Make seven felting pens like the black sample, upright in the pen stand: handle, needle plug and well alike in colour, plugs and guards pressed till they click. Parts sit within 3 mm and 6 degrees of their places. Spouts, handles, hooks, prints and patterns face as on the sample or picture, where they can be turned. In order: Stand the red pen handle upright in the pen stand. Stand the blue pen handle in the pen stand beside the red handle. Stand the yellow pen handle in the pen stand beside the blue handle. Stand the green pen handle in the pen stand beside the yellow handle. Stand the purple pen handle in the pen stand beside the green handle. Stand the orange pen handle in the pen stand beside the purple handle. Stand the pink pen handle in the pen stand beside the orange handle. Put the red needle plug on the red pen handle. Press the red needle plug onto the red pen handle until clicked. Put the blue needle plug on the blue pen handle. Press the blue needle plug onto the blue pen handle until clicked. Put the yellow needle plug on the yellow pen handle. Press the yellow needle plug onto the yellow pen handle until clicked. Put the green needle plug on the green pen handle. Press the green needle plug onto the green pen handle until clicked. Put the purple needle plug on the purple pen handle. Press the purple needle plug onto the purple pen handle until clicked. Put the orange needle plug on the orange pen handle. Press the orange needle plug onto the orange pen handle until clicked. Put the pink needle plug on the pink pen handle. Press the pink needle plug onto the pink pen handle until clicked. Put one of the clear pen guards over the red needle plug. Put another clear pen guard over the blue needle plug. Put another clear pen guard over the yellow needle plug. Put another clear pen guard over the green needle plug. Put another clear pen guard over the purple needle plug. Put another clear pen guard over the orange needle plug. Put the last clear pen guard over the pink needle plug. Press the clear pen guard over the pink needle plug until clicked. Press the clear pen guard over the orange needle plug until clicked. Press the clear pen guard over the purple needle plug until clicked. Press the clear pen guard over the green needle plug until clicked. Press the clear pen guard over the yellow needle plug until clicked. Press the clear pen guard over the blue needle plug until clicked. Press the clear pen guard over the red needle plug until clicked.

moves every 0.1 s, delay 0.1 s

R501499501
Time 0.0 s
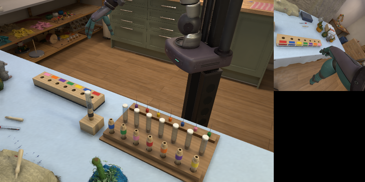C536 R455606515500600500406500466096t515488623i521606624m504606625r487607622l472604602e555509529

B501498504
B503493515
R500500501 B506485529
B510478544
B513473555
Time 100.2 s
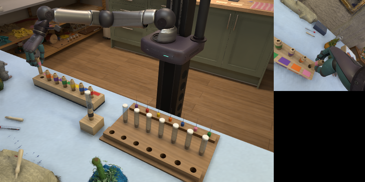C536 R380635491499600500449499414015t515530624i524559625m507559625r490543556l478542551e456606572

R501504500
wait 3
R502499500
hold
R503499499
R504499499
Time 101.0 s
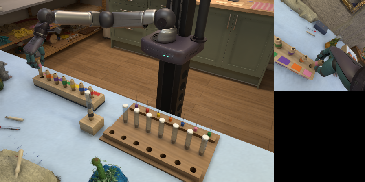C536 R380636490499600500449499414015t515530624i524559625m507559625r490543556l478542551e456606573

hold
hold
hold
hold
R501502500
R501504499501500499500
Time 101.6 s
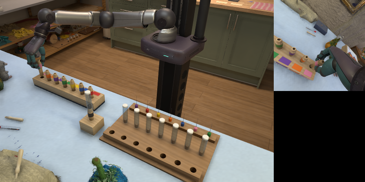C536 R380637490499600500449499414015t515530624i524559625m507559625r490543556l478542551e456606573

R501506499e499504496
R501506499e499505496
R501506500
R501505500
R501505500
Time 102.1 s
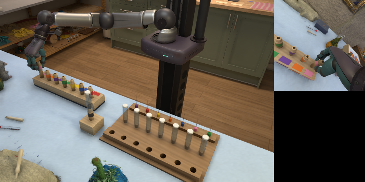C536 R380639490500600501449500414015t515530624i524559625m507559625r490543556l478542551e456608572

R501504500
hold
hold
hold
R502505500
R502510500
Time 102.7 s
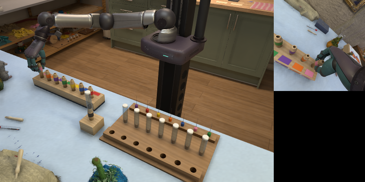C536 R380641490500600501449500414015t515530624i524559625m507559625r490543556l478542551e456609572

R502514500
R502514500
R502511500
R502508501t502517495m499490496
R501504501
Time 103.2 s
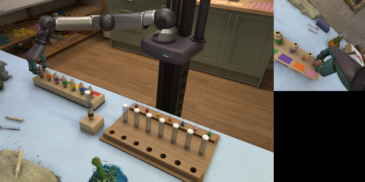C536 R380646490500600501449500414015t515530624i524559625m507560625r490543556l478542551e457611572

R501502500
Re500504498
hold
hold
hold
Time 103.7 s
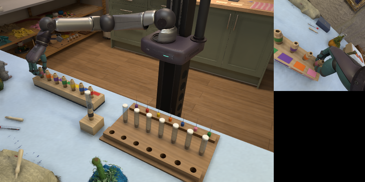C536 R380647490499600500449500414014t515530624i524559625m506559625r490543556l478542551e457612572

R502500500t501508498i499496499m500495498
Rt500501500i500500501m500499500
R502499500t500498500i500502500m500502500
Rt500496500i500504500m500504500
Rt500490500i501513499m500514500r500499502l500499501
R502497500t500485500i500517500m500518500r500497503l501497503
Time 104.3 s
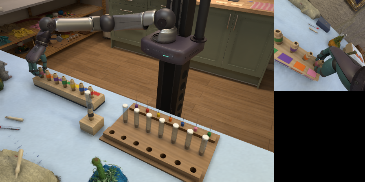C536 R380647490500600501449500414019t515527624i525561626m506561626r490543556l478542551e457612572

R502490500t500492500i499513500m500513500r500499505l500499504
R505482499i499506500m500505500r500499503l500499503
R514470495i499501500r500501505l501499506e500489504
R526462489t500501500r500499505
R541461482r500499505
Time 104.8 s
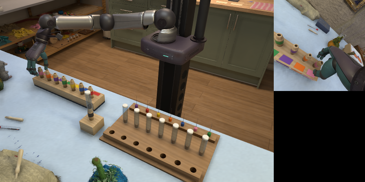C536 R382641489500600501449500414046t515516624i524577625m506577626r490541562l479539557e457608573

R553466477r500500502e504487513
R562476473r500500501e504493511
R566483472e504496510
R568490471e502497505
R569494470e500496501
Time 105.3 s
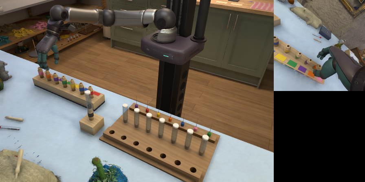C536 R405629479499600501449500414046t515517624i524577626m506577626r490540566l479539559e458604578

R569497470e499497499
R569498470e497496495
R569499470e494494488
R569499470e492492483
R569499470e491491480
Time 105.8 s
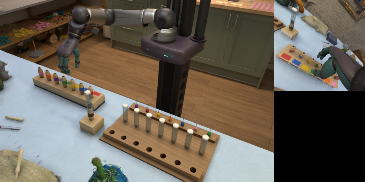C536 R432628467499600501449500414046t515517624i524577626m506577626r490540566l479539559e457602575

R569499471e489490474
R569499471e489489468
R569500471e487489462
R569498470
R569500470
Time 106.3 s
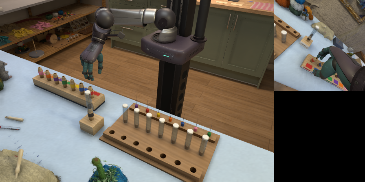C536 R460628454499600501449500414046t515517624i524577626m506577626r490540566l479539559e452597561

R569498470
R569499471e494488437
R569500471499500499500e498493432
R568502471e503495428
R567504471e508492427
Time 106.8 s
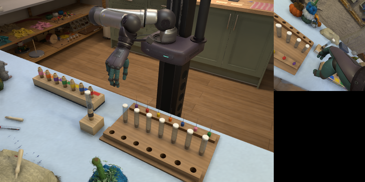C536 R486628443499600500449500414046t515517624i524577626m506577626r490540566l479539559e450592541

R563507473e513492429
R552510478e514495441
R539514485e512499457
R523515492e508503475
R511515497e504506488
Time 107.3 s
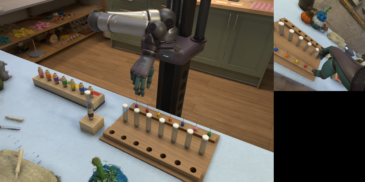C536 R511632432500600500449500414046t515517624i524577626m506577626r490540566l479539559e455590513

R503511500e501506497
R500508501e500504500
R500504501e499504501
R500502501
hold
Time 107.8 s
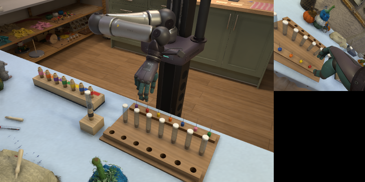C536 R512636431500600500449500414046t515517624i524577626m506577626r490540566l479539559e455591512

hold
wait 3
R499499502
hold
R499500502
hold
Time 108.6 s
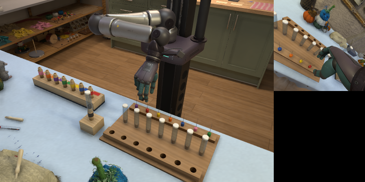C536 R512637432500600500449500414046t515517624i524577626m506577626r490540566l479539559e455592512

hold
R500499501
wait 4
R500508501t500505500i500495500m500494500
R500518501
R501530501t500505500i500495500m500494500e499516499
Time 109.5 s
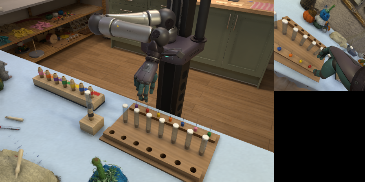C536 R512639432500600500449500414038t515520624i524573626m506573626r490540566l479539559e455592513

R501537501t500504500i500495500m500494500
R501538501t500504500i500495500m500494500
R501534502t500504500i500494500m500494500e501518500
R500526502t500504500i500494500m500494500e500517502
R500518501t500504500i500494500m500494500
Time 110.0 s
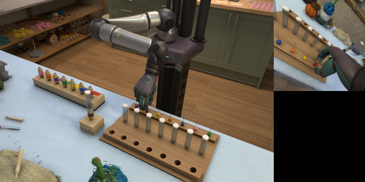C536 R512653432500600500449500414024t516526624i524565626m506564626r490540566l479539559e455600513

R500511501t499504500i500494500m500494500
R500505501t499504500i500494500m500494500
Rt500505500i500494500m500494500
Rt500505500i500494500m500494499
Rt500505500i500494500m500494499
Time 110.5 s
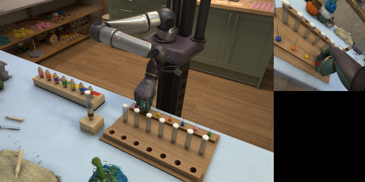C536 R512656432500600500449500414009t515532625i524556626m506555626r490540566l479539559e455602513

Rt500501499i500496499m500498499
R500497501t501506498i499497498m500497498r500500499
R501494501t501512496i498495497m499495497r500500497l500500498
R501489501t501513496m499494497l501500497
R500484501t501510497i499496498m499496498r500500497
